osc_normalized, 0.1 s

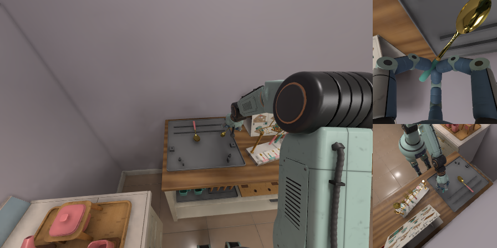R 610 -99 116, 48 -15 -87, 68 69 25, 5, tips 0 -15 132, 9 6 130, -4 5 131. Base. Head -3 44. Camera 54 205 673, 72 -4 -69, -6 -100 0

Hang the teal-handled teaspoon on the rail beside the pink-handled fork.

[-0.091, -0.002, 0.037, 0.092, -0.094, -0.102, 1.00, 0.000, 0.000, 0.000, 0.000, 0.000, 0.000, 0.000, 0.000, 0.000, 0.000, 0.000, 0.000, 0.000, 0.000]
